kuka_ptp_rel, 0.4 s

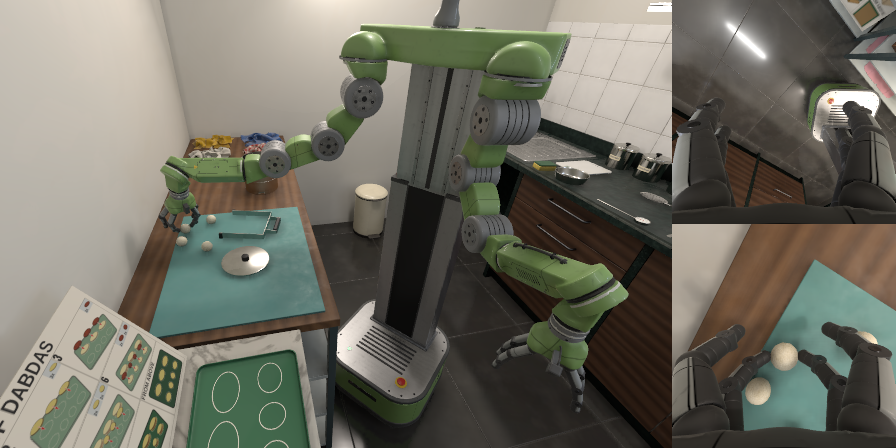R joints 46 35 23 32 136 93 -65, 459 -693 50, -5 -34 -94, -99 13 0, 85, tips 18 -51 146, 18 50 147, -18 24 148, -18 -24 148. L joints 44 -21 58 76 61 -149 107, 344 453 83, 0 0 -100, 0 -100 0, 126, tips 18 74 147, 18 -74 147, -18 -74 147, -18 74 147. Torso joints 711. Base. Camera 927 346 708, -68 -50 -54, -61 79 3

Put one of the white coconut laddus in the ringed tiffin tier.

R: PTP_REL {A1 7.86, A2 -13.00, A3 14.56, A4 8.66, A5 -1.88, A6 10.08, A7 -16.03}
L: PTP_REL {A1 -0.06, A2 0.03, A3 -0.01, A4 -0.03, A5 -0.03, A6 0.01, A7 0.04}
